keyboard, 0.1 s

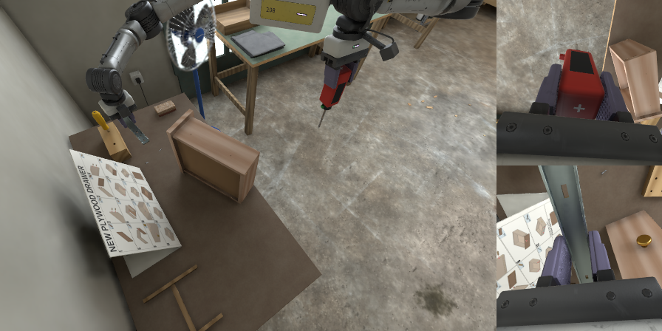R -416 648 589, 0 100 1, 72 0 69, 25. L 251 366 501, 13 98 -15, -89 4 -46, 42. Base. Camera 1700, 4 85 53, 100 -5 0

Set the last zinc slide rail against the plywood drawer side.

R> d6 r16 s11 q1 x25 L> x10
